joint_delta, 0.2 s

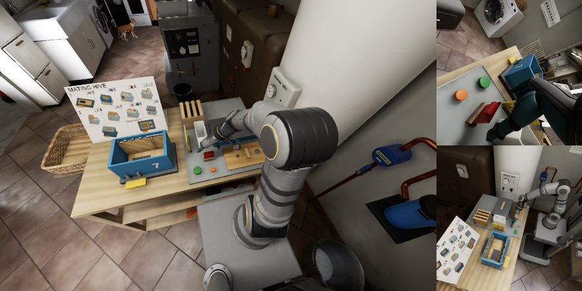R joints 15 7 13 129 53 47 -137, 395 92 124, 24 0 -97, -1 100 -1, 57, tips 13 -7 104, 13 88 104, 5 37 63. Torso joints 533. Base. Camera 10 141 695, 56 -14 -82, -24 -97 0

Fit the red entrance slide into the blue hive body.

R500504501501503496496482t500514500i500489501m500500500 B500500500
